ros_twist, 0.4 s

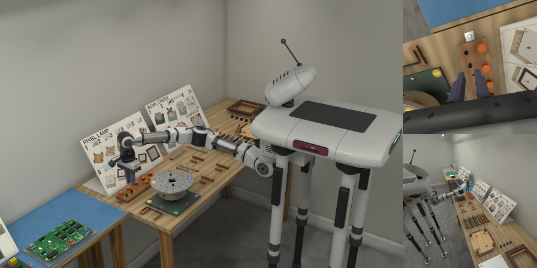R 794 321 947, 0 -1 -100, 100 -5 0, 20. Base. Camera -488 1559 2063, 51 -73 -45, -82 -57 -2

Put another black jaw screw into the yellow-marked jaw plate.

twist: {linear: {x: 0.001, y: 0.000, z: -0.087}, angular: {x: 0.00, y: 0.00, z: 0.00}}
gripper: {position: 0.020}
cmd_vel: {linear: {x: 0.000, y: 0.000}, angular: {z: 0.000}}
